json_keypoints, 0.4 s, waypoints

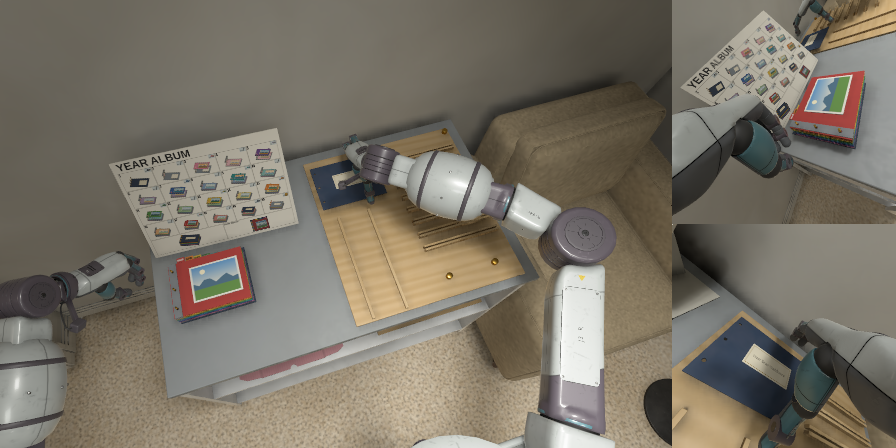R 958 -145 63, 2 -12 -99, 100 2 2, 119, tips 21 -35 139, 30 150 139, 6 152 140. L 779 517 117, 0 -1 -100, -72 70 -1, 13, tips 21 -41 153, 30 -75 154, 6 -75 154. Base. Camera 341 113 1080, 42 -12 -90, -29 -96 0
{"right": {"points": [955.3, -130.5, 182.6, 888.3, -146.2, 62.2, 1027.3, -142.8, 64.7], "thumb": [21.3, -35.4, 139.4], "index": [29.8, 150.1, 138.8], "middle": [6.0, 151.6, 140.4]}, "left": {"points": [779.2, 518.2, 236.6, 767.6, 528.8, 116.5, 791.3, 505.6, 116.7], "thumb": [21.3, -41.1, 153.2], "index": [30.1, -74.7, 154.2], "middle": [5.8, -74.7, 154.3]}, "base": [0.0, 0.0, 0.000]}

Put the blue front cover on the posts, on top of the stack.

{"right": {"points": [969.2, -94.2, 168.3, 903.3, -110.1, 47.3, 1042.2, -106.1, 51.1], "thumb": [21.3, -36.4, 138.3], "index": [29.7, 150.4, 138.6], "middle": [6.0, 152.1, 139.8]}, "left": {"points": [779.0, 518.7, 236.6, 767.5, 529.3, 116.4, 791.6, 505.7, 116.7], "thumb": [21.2, -41.2, 153.5], "index": [30.0, -74.0, 154.3], "middle": [5.7, -74.1, 154.5]}, "base": [0.0, -0.1, 0.000]}
